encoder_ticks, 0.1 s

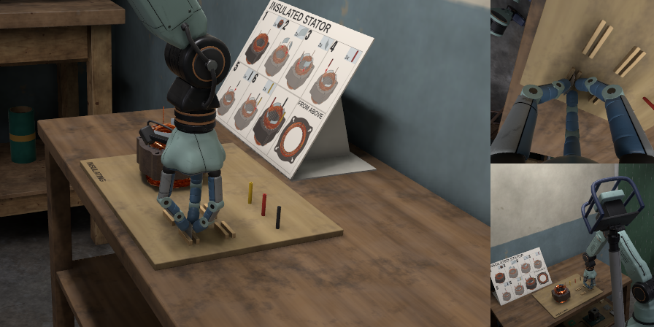R joints -13 31 107 -3 34 3, 447 108 843, 0 0 -100, 98 22 0, 9, tips 0 -12 147, 12 7 147, -11 6 147. Torso joints 252. Base. Camera 269 -906 1349, 23 90 -37, 97 -22 5
1903,2398,3263,2010,2435,2077,9,0,-12,147,12,7,147,-11,6,147,252,0,0,2048

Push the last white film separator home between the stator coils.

1903,2397,3263,2011,2435,2077,0,0,-7,147,8,4,147,-6,3,147,252,0,0,2048
